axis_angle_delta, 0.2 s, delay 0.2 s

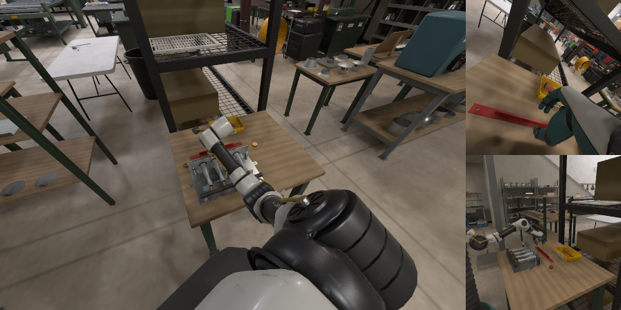R 583 -424 102, 15 -2 -99, 82 -55 14, 33, tips 15 23 124, 24 71 125, 6 71 125, -10 40 66, -22 39 60. Base. Head -42 47. Camera 51 -58 682, 50 -46 -73, -67 -74 0

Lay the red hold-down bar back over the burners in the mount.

position: 1.9 -1.3 -1.3; rotation: -0.18 0.23 0.96 13.3; gripper: 3.3; thumb: 0.0 0.0 0.0; index: 0.0 0.0 0.0; middle: 0.0 0.0 0.0; ring: 0.0 0.0 0.0; little: 0.0 0.0 0.0
base: 0.0 0.0 0.0
